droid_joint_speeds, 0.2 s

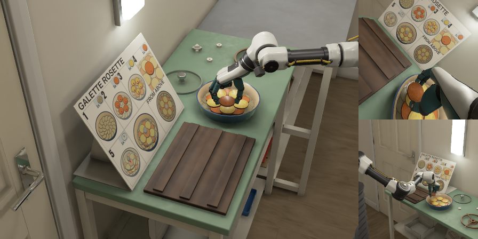R joints -1 58 89 51 -52 11, 443 -558 79, -1 0 -100, 99 -16 -1, 47, tips 15 16 124, 24 78 125, 6 78 125, -10 43 56, -22 42 51. Torso joints 430. Base. Camera 694 721 1033, -6 -78 -63, -100 7 0

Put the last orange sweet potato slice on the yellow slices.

[0.12, 0.09, -0.59, 0.38, 0.21, -0.45, 0.66, 0.000, 0.000, 0.000, 0.000, 0.000, 0.000, 0.000, 0.000, 0.000, 0.000, 0.000, 0.000, 0.000, 0.000, 0.000, 0.000, 0.000, 0.000, 0.00]
